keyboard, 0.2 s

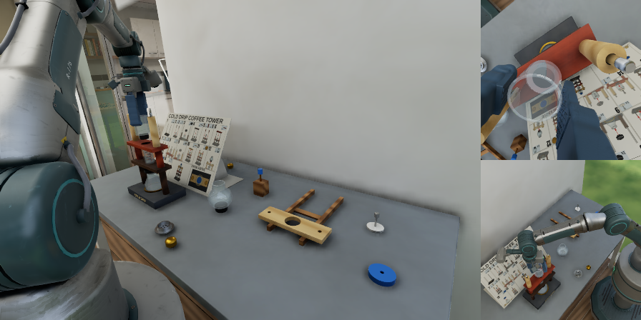R -357 138 867, 1 100 0, 2 0 100, 51. Base. Camera 423, -3 34 94, 100 7 0

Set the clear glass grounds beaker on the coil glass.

> f1 x7
